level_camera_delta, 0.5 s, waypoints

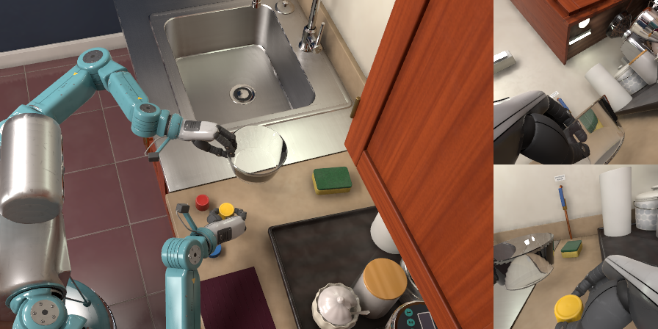R 36 1207 672, -4 62 78, 100 0 5, 21, tips 15 21 124, 16 69 125, 6 44 70. L 33 1165 820, 69 71 -13, -71 70 5, 0, tips 15 -40 124, 21 -57 124, 4 -54 125. Camera 1266, 6 83 56, 100 -7 0

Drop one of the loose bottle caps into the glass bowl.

R522396540504469501485t501513497i501486497m500500495 L499498500500500499499t503484494i500506498m501508495
